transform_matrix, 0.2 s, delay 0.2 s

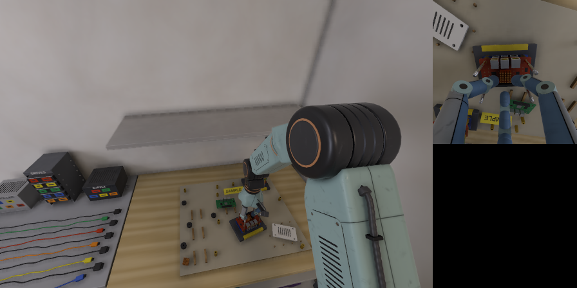R 455 -8 89, -1 0 -100, 30 95 0, 25, tips 0 -20 146, 18 11 147, -18 10 147. Base. Camera 56 195 734, 81 -14 -56, -17 -99 0
matrix: -0.954 0.301 -0.010 0.455 0.301 0.954 -0.001 -0.008 0.010 -0.004 -1.000 0.089; gripper: 0.025; thumb: 0.000 -0.020 0.146; index: 0.018 0.011 0.147; middle: -0.018 0.010 0.147
base: 0.000 0.000 0.000

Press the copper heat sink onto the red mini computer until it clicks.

matrix: -0.958 0.286 -0.035 0.454 0.286 0.958 -0.004 -0.008 0.033 -0.014 -0.999 0.088; gripper: 0.009; thumb: 0.000 -0.012 0.146; index: 0.010 0.006 0.147; middle: -0.010 0.006 0.147
